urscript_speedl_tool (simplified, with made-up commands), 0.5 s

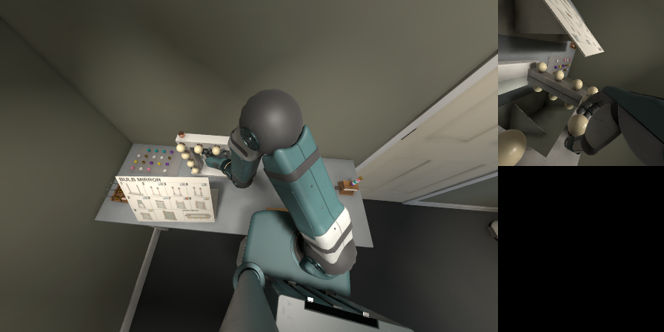R -149 644 417, -7 38 92, -100 3 -9, 46, tips 15 16 124, 22 78 125, 3 77 126. Base. Head 12 62. Camera 948, 0 88 47, 100 0 0

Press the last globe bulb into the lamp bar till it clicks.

speedl(in_tool([0.001, 0.000, -0.020, -0.01, 0.00, -0.01]), a=5)
rq_move(134)
set_thumb([0.000, 0.003, 0.000])
set_index([0.000, 0.000, 0.000])
set_middle([0.000, 0.000, 0.000])
set_base([0.000, 0.000, 0.000])
set_head([0.00, 0.00])
